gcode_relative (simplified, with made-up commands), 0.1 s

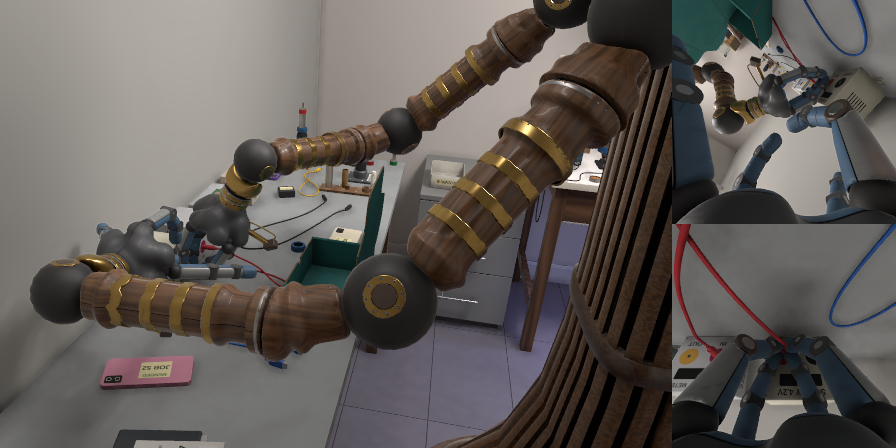R 763 -7 852, 46 -1 -89, 65 69 33, 7, tips 0 -13 179, 13 1 179, 1 14 179, -14 -1 179. L 726 160 985, -11 -96 -24, 12 23 -97, 17, tips 0 18 163, 144 0 159, 0 -18 163, -140 0 163. Base. Camera 330 1024 1465, 13 -90 -42, -99 -16 5

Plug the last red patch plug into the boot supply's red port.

T1 G91 G1 X2.5 Y0.0 Z-0.5 A0.0 B0.0 C0.0 S0.0
T2 G91 G1 X-0.4 Y0.0 Z0.3 A0.0 B0.0 C0.0 S17.3
